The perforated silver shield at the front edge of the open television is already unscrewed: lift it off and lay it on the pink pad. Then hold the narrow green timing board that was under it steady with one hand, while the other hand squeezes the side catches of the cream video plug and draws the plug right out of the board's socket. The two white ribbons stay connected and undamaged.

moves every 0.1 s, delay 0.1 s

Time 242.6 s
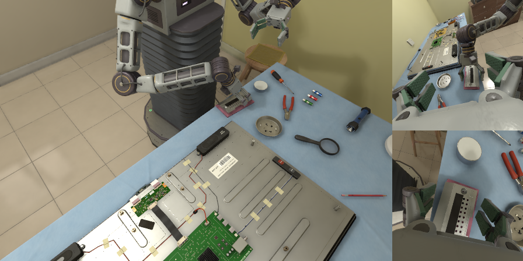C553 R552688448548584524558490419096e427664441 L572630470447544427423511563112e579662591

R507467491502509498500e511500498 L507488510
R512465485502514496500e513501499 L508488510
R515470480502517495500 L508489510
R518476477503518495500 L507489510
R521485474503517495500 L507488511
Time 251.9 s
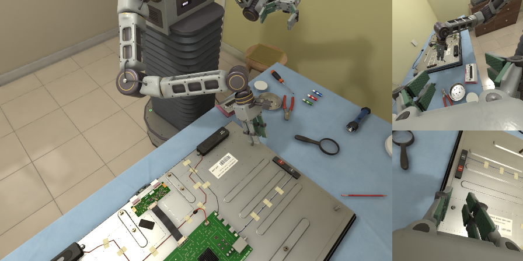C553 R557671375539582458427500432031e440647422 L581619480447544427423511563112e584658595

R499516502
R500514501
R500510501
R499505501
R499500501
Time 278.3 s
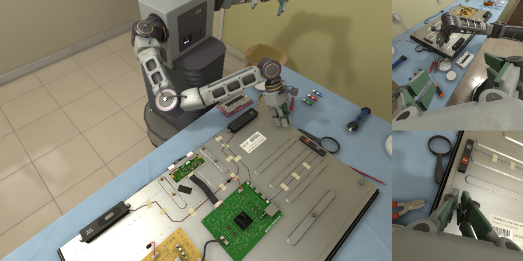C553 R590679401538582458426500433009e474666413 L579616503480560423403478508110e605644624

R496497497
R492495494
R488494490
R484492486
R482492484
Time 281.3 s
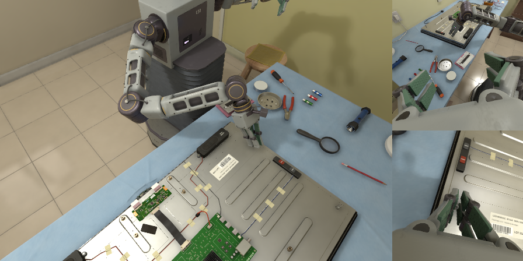C553 R557679375539582459428500431009e439665406 L579616503480560423403478508110e605644624

R499498499499502500523
R499499499 L499499500
R499499499
hold
hold
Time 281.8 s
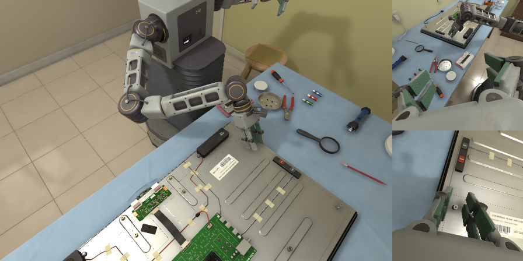C553 R557679374539582458427500432032e440665406 L578616503480560423403478508110e605644623

hold
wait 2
R500498501
hold
hold
R499493501
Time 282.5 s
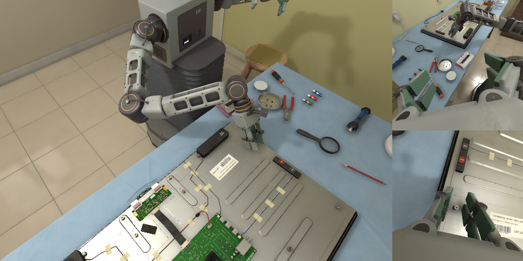C553 R557679375539582458427499432032e440665406 L579616503480560423403478508110e605644624

R499487501
R501480504
R504477508500498499509
R510484521499495498500
R515494534499492498515
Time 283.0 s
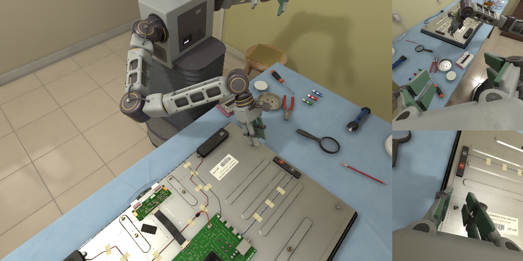C553 R558672376540582458427500431035e442663406 L579616503480560423403478508110e606644624

R519499542498490497500
R521500545498489497511
R521500546498488497500
R521499546498488497511
R521500546499489497500
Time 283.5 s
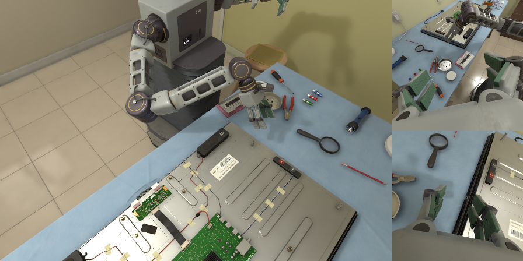C553 R569671399551578464442500419060e448666407 L579616503480560423403478508110e606644623

R521500546499489496510
R521500546498489496500
R520500545498489497510
R520499545499488497500
R520500544499489497508
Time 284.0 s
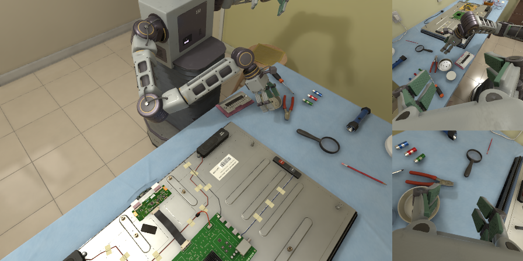C553 R580671424562573473460500408087e458669410 L579616503480560423403478508110e606644623

R518499540499490497500
R514499533499492497500
R509499522499494498500
R505499513
R502498506500498499500
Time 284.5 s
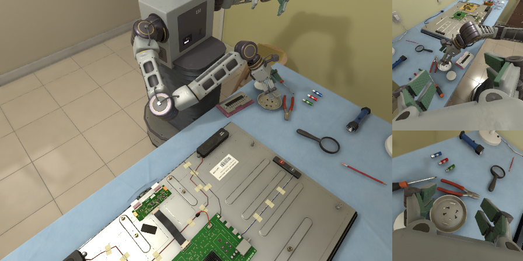C553 R590672444569570482476499403095e467672413 L579616503480560423403478508110e606644623

hold
hold
hold
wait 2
R498499499
hold
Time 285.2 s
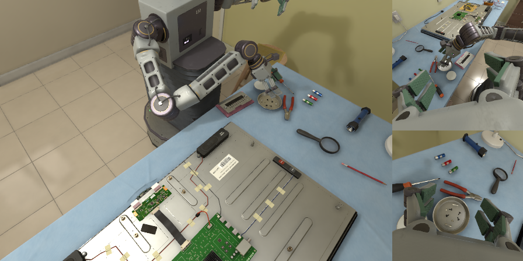C553 R590672445570570484478500403095e468672413 L579616503480560423403478508110e606644624

hold
hold
R499504500500500500492
R498509499500500500477
R498513498
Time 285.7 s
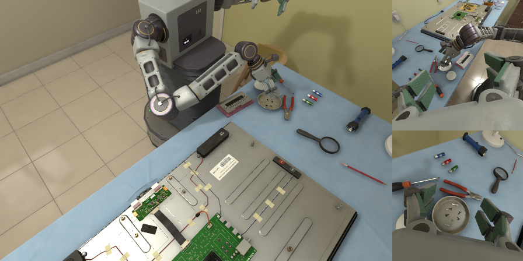C553 R590674445570570484478499403093e467672413 L579616503480560423403478508110e606644623

R498515498500500499471
R498516498
R497516499500500500500
R498515499
R499514500
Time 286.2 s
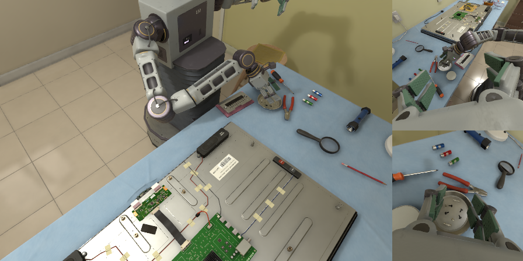C553 R590683444570570484478500403058e464676414 L579616503480560423403478508110e606644623

R499513500
R498510500
R498504500
hold
hold
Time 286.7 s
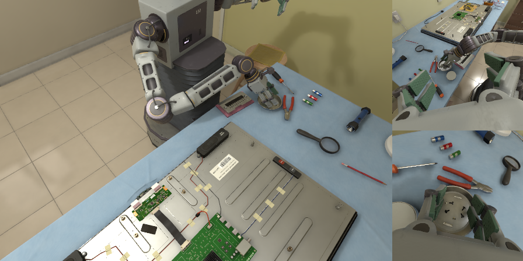C553 R590688444570569483477500403058e462678415 L579616503480560423403478508110e606644623

R499499498500500500519
R498499496
R497498492
R496498487
R495499482
R495499478
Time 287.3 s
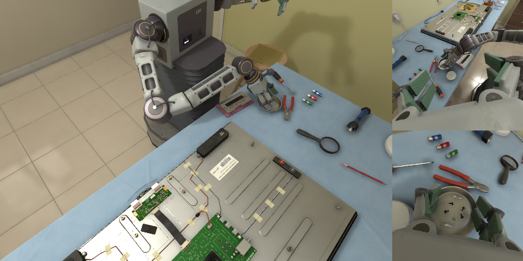C553 R589688440570569483478499403077e460678414 L579616503480560423403478508110e606644623

R494499473
R493499470
R492499469
R492498469
R493498468
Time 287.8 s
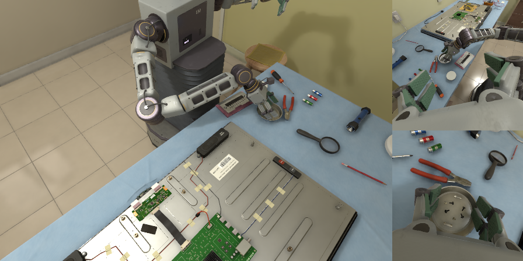C553 R586688425570570484478499403077e452676411 L579616503480560423403478508110e606644624

R493498470
R494498473
R494499477
R495499481
R496498486500501500492
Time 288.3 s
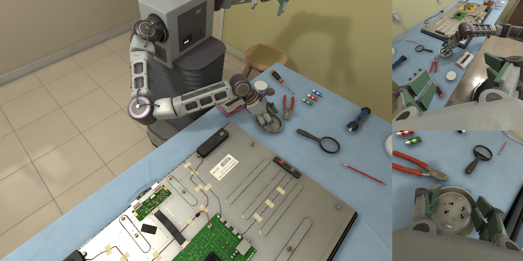C553 R583688410570570484478499403077e446673409 L579616503480560423403478508110e606644624

R497498491
R498498495
R499499498
hold
hold
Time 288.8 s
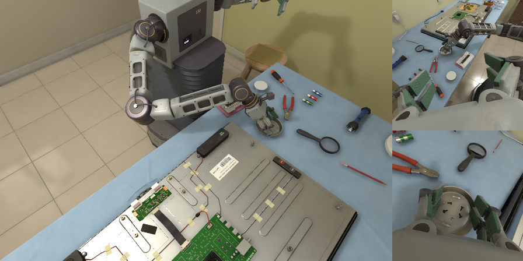C553 R582688405570570483477499403069e444672409 L579616503480560423403478508110e606644624

hold
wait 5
R500493501
R500487501
R499478500500500498500
R500471499499501497496
